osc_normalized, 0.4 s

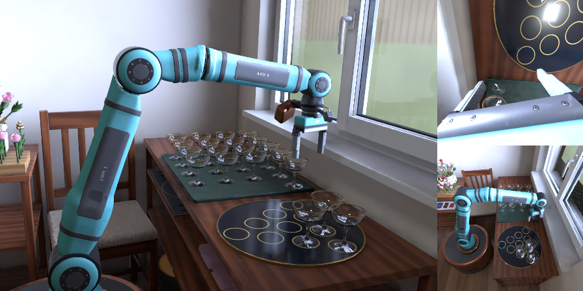R 670 415 940, 0 -1 -100, -60 -80 1, 110. Base. Camera 743 -934 1295, -26 93 -25, 96 28 3

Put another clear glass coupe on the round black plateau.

[-0.165, 0.471, -0.015, 0.007, 0.002, 0.416, -1.00, 0.000, 0.000, 0.000]
